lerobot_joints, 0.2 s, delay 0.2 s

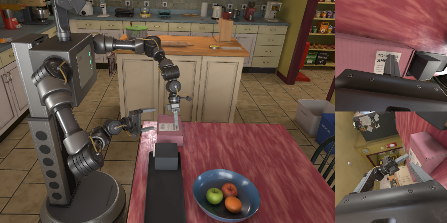R joints 41 43 -104 132 62 -30 -70, 475 -112 180, 85 52 -8, -6 -5 -100, 96. L joints 91 8 -116 77 -42 7 -14, 604 0 89, 12 -37 -92, 3 -93 37, 0. Torso joints 714. Base. Camera 553 -1214 832, 0 88 -48, 100 2 3
{"right_j1.pos": 41.2, "right_j2.pos": 43.0, "right_j3.pos": -104.1, "right_j4.pos": 131.8, "right_j5.pos": 61.7, "right_j6.pos": -29.5, "right_j7.pos": -70.2, "right_grip.pos": 88, "left_j1.pos": 91.4, "left_j2.pos": 8.2, "left_j3.pos": -115.8, "left_j4.pos": 77.2, "left_j5.pos": -42.4, "left_j6.pos": 7.0, "left_j7.pos": -14.1, "left_grip.pos": 0, "t1.pos": 714.0, "forward.pos": 0.0, "left.pos": 0.0, "turn_left.pos": 0.0}

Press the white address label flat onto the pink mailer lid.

{"right_j1.pos": 41.6, "right_j2.pos": 44.2, "right_j3.pos": -104.2, "right_j4.pos": 132.1, "right_j5.pos": 61.1, "right_j6.pos": -28.9, "right_j7.pos": -69.1, "right_grip.pos": 100, "left_j1.pos": 90.6, "left_j2.pos": 10.4, "left_j3.pos": -114.8, "left_j4.pos": 85.9, "left_j5.pos": -42.8, "left_j6.pos": 0.6, "left_j7.pos": -10.6, "left_grip.pos": 0, "t1.pos": 714.2, "forward.pos": 0.0, "left.pos": 0.0, "turn_left.pos": 0.0}
